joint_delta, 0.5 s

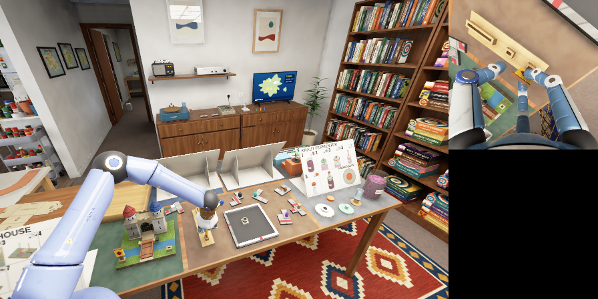R joints 22 56 -51 103 79 59 62, 380 -378 89, 34 3 -94, -94 -7 -34, 25, tips 0 -41 147, 9 5 148, -10 4 147. Torso joints 579. Base. Camera -207 -302 801, 85 -24 -47, -29 -96 -2

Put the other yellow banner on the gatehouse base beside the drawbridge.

R456451461518429532464484t500500500i490498496m510500497
